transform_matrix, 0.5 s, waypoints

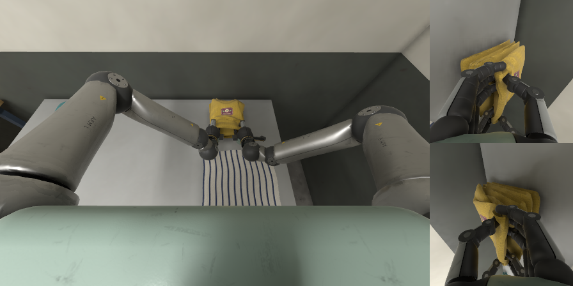R 593 -131 887, 86 6 -50, -50 2 -86, 5, tips 0 -9 144, 23 -1 143, 0 14 148, -23 7 146. L 598 3 890, 86 -9 -50, 50 0 87, 5, tips 0 9 144, 23 -1 143, 0 -14 148, -23 -7 145. Base. Head 0 60. Camera 122 -1 1548, 49 0 -87, 0 -100 0
right matrix: 0.044 -0.505 0.862 0.593 -0.998 0.015 0.060 -0.131 -0.044 -0.863 -0.503 0.887; gripper: 0.005; thumb: 0.000 -0.009 0.144; index: 0.023 -0.001 0.143; middle: 0.000 0.014 0.148; ring: -0.023 0.007 0.146
left matrix: 0.081 0.497 0.864 0.598 0.996 -0.001 -0.092 0.003 -0.045 0.868 -0.495 0.890; gripper: 0.005; thumb: 0.000 0.009 0.144; index: 0.023 -0.001 0.143; middle: 0.000 -0.014 0.148; ring: -0.023 -0.007 0.145
base: 0.000 0.000 0.000
head: 0.001 1.050

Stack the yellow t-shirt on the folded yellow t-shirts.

right matrix: 0.045 -0.504 0.863 0.591 -0.998 0.015 0.060 -0.131 -0.043 -0.864 -0.502 0.886; gripper: 0.000; thumb: 0.000 0.011 0.133; index: 0.023 -0.002 0.141; middle: 0.000 -0.003 0.141; ring: -0.023 -0.004 0.141
left matrix: 0.081 0.499 0.863 0.595 0.996 -0.002 -0.092 0.003 -0.045 0.866 -0.497 0.888; gripper: 0.000; thumb: 0.000 -0.010 0.133; index: 0.023 0.001 0.141; middle: 0.000 0.002 0.141; ring: -0.023 0.003 0.141
head: 0.002 1.047
